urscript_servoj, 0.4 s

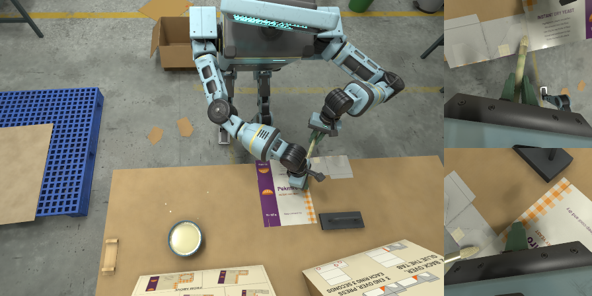R joints 111 -8 -65 50 -115 69 -10, 670 138 777, 26 46 -85, 88 -48 1, 0. L joints 112 50 -66 124 -102 95 46, 490 199 817, 24 -10 -97, -40 -92 0, 14. Torso joints 250. Base. Camera 918 -244 1679, -43 6 -90, 6 100 4
servoj([1.9424, -0.1322, -1.1269, 0.8810, -1.9986, 1.2049, -0.1756]) # right
rq_move(255) # right
servoj([1.9463, 0.8805, -1.1569, 2.1668, -1.7866, 1.6637, 0.8055]) # left
rq_move(222) # left
set_torso([0.250])
set_base([0.000, 0.000, 0.0000])

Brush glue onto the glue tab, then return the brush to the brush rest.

servoj([1.9410, -0.1381, -1.1281, 0.8667, -1.9979, 1.2015, -0.1828]) # right
servoj([1.9382, 0.8897, -1.1509, 2.1969, -1.7757, 1.6738, 0.8248]) # left
rq_move(255) # left
set_base([0.000, 0.000, 0.0003])
